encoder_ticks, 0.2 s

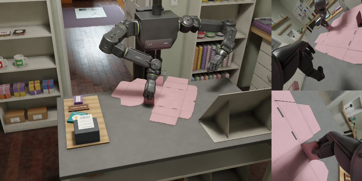R joints 95 38 -117 114 54 -80 96, 489 -168 56, -17 -17 -97, 96 -26 -12, 0, tips 15 35 104, 18 45 106, 7 42 104, -12 38 101, -23 41 92. L joints 53 83 -59 120 110 -44 -36, 437 247 154, 10 -17 -98, -49 85 -20, 31, tips 13 -9 91, 13 -69 91, 5 -37 62, -8 -34 56, -18 -33 50. Torso joints 751. Base. Camera 1840 -616 975, -82 22 -52, 25 97 1
3130,2476,720,3340,2660,1134,3138,0,15,35,104,18,45,106,7,42,104,-12,38,101,-23,41,92,2649,2996,1381,3414,3296,1546,1635,31,13,-9,91,13,-69,91,5,-37,62,-8,-34,56,-18,-33,50,751,0,0,2048

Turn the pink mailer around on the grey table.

3216,2412,616,3347,2788,1103,3367,0,18,70,81,16,22,93,4,33,99,-9,32,98,-23,41,92,2652,2996,1376,3414,3297,1548,1634,31,12,-9,90,13,-69,91,6,-37,62,-8,-34,56,-18,-33,50,751,0,0,2048
